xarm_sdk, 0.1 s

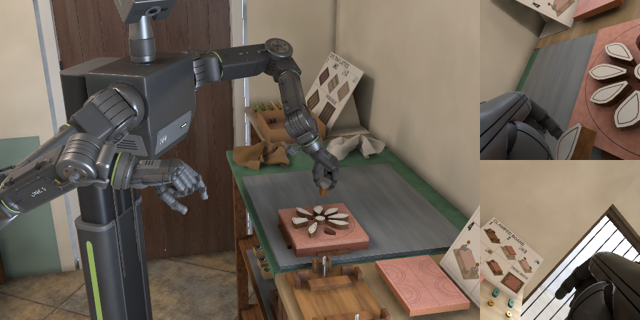R 390 -450 368, 54 20 -82, 77 28 57, 19, tips 12 17 104, 13 62 105, 5 36 62, -8 34 55, -18 33 50. L 475 242 107, -10 14 -99, -99 3 11, 13, tips 13 -21 104, 13 -56 105, 5 -37 54, -8 -34 49, -18 -33 44. Base. Camera 803 -1265 811, -34 86 -38, 93 35 -3
right.set_servo_cartesian([390.1, -449.9, 368.2, 145.0, -0.1, 110.3])
right.set_gripper_position(204)
right.move_thumb(12.4, 17.1, 104.2)
right.move_index(12.5, 61.9, 105.3)
right.move_middle(5.5, 36.2, 61.9)
right.move_ring(-8.3, 33.6, 55.3)
right.move_little(-18.2, 33.0, 50.1)
left.set_servo_cartesian([475.4, 241.7, 107.3, 173.9, 7.8, -92.6])
left.set_gripper_position(138)
left.move_thumb(12.6, -20.7, 104.0)
left.move_index(13.3, -56.2, 105.1)
left.move_middle(5.5, -36.5, 53.8)
left.move_ring(-8.1, -33.5, 49.5)
left.move_little(-17.7, -33.2, 44.2)
base.move(0.0, 0.0, 0.0)

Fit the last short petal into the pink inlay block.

right.set_servo_cartesian([390.2, -450.2, 368.1, 145.0, -0.1, 110.3])
right.set_gripper_position(203)
right.move_thumb(12.5, 16.9, 104.2)
right.move_middle(5.5, 36.3, 62.1)
right.move_little(-18.1, 33.1, 50.1)
left.set_servo_cartesian([487.0, 206.3, 111.8, 170.2, 3.9, -123.0])
left.set_gripper_position(0)
left.move_thumb(13.6, -32.1, 101.3)
left.move_index(14.6, -45.4, 102.2)
left.move_middle(5.5, -37.6, 53.1)
left.move_ring(-8.1, -34.5, 47.7)
left.move_little(-17.7, -34.3, 43.5)
base.move(0.0, -0.1, 0.0)
